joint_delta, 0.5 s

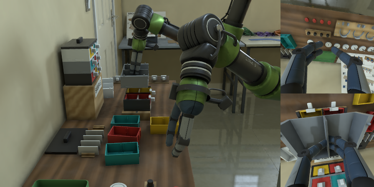R joints -2 10 108 -36 -105 -98, 543 -250 184, 18 10 -98, -2 99 10, 0, tips 0 -7 144, 12 8 146, -12 8 146. L joints 26 -6 130 -30 -93 -120, 411 426 215, 25 0 -97, -2 100 -1, 21, tips 0 19 145, 12 -19 147, -12 -19 147. Torso joints 667. Base. Camera 449 987 542, 6 -94 -35, -100 -5 -3

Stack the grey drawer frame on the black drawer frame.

R501493488503516511500t500527483i500474485m500474485 Lt500500500i500500500m500500500 B500500500
